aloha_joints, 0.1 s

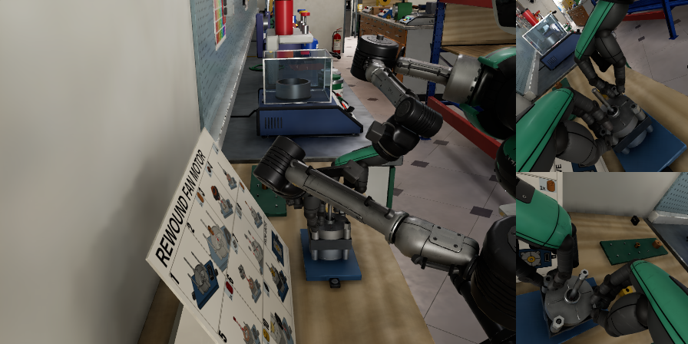R joints 113 25 -99 124 67 -104 144, 433 -28 953, 16 15 -98, 71 -70 1, 2, tips 15 38 124, 25 54 126, 6 56 124, -10 43 56, -22 42 50. L joints 86 35 -71 82 121 -79 -59, 495 33 951, -14 -16 -98, 24 95 -19, 2, tips 16 -39 123, 24 -57 125, 6 -55 124, -10 -43 56, -22 -42 51. Torso joints 212. Base. Camera 573 762 1363, 3 -92 -39, -100 -2 -3
[1.493, 0.605, -1.234, 1.428, 2.106, -1.380, -1.037, 0.02, 0.016, -0.039, 0.123, 0.024, -0.057, 0.125, 0.006, -0.055, 0.124, -0.010, -0.043, 0.056, -0.022, -0.042, 0.051, 1.980, 0.441, -1.729, 2.159, 1.172, -1.809, 2.519, 0.02, 0.015, 0.038, 0.124, 0.025, 0.054, 0.126, 0.006, 0.056, 0.124, -0.010, 0.043, 0.056, -0.022, 0.042, 0.050, 0.212, 0.000, 0.000, 0.000]

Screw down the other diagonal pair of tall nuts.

[1.492, 0.614, -1.233, 1.446, 2.103, -1.367, -1.018, 0.00, 0.016, -0.040, 0.123, 0.024, -0.056, 0.124, 0.006, -0.055, 0.124, -0.010, -0.043, 0.055, -0.021, -0.042, 0.051, 1.981, 0.447, -1.729, 2.166, 1.170, -1.805, 2.512, 0.00, 0.015, 0.039, 0.124, 0.024, 0.053, 0.125, 0.006, 0.055, 0.124, -0.010, 0.043, 0.056, -0.021, 0.042, 0.050, 0.212, 0.000, 0.000, 0.000]
